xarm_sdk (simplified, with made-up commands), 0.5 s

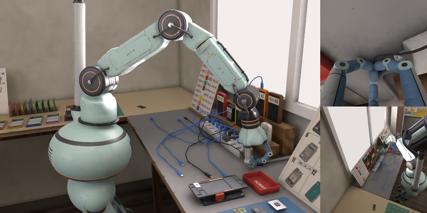R 436 -405 3, 13 -9 -99, 89 45 8, 1, tips 0 -9 133, 8 6 133, -6 4 128. Base. Camera -208 -1157 515, 34 89 -29, 93 -37 -4
arm.set_servo_cartesian([436.0, -404.8, 2.7, 175.5, 7.8, 115.9])
arm.set_gripper_position(7)
arm.move_thumb(0.0, -9.1, 132.7)
arm.move_index(7.7, 5.5, 133.3)
arm.move_middle(-6.2, 3.7, 128.1)
base.move(0.0, 0.0, 0.0)

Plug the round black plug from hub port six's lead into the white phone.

arm.set_servo_cartesian([395.3, -408.3, 1.9, 175.8, 7.7, 98.2])
arm.set_gripper_position(0)
arm.move_thumb(0.0, -3.8, 128.7)
arm.move_index(0.4, 0.5, 127.3)
arm.move_middle(-3.7, 1.7, 128.5)
